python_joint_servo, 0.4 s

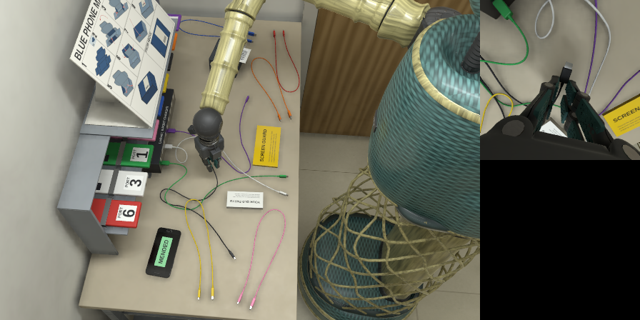R joints 95 22 59 104 86 62 -50, 666 18 66, 2 -2 -100, -74 -68 0, 15. Torso joints 807. Base. Camera 417 798 1396, 10 -52 -85, -98 -19 0
arm.servo_j([1.660, 0.381, 1.038, 1.818, 1.501, 1.087, -0.875])
arm.gripper.move(0.015)
torso.move(0.807)
base.move(0.000, 0.000, 0.000)

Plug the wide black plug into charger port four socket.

arm.servo_j([1.688, 0.472, 0.997, 1.825, 1.506, 1.042, -1.499])
arm.gripper.move(0.008)
base.move(0.000, 0.000, 0.001)
